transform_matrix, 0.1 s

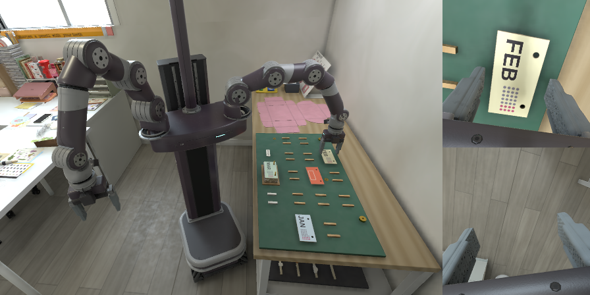R 341 -410 1034, 0 0 -100, 0 100 0, 94. L 194 656 853, 1 0 -100, 43 91 0, 73. Base. Camera 931 -165 1621, -77 23 -59, 33 94 -5
right matrix: -1.000 0.000 -0.002 0.341 0.000 1.000 0.000 -0.410 0.002 0.000 -1.000 1.034; gripper: 0.094
left matrix: -0.905 0.425 0.008 0.194 0.425 0.905 -0.004 0.656 -0.009 -0.001 -1.000 0.853; gripper: 0.073
base: 0.000 0.000 0.000

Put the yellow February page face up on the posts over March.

right matrix: -1.000 0.000 -0.001 0.341 0.000 1.000 0.001 -0.410 0.001 0.001 -1.000 1.034
left matrix: -0.905 0.426 0.008 0.197 0.426 0.905 -0.002 0.654 -0.009 0.001 -1.000 0.834
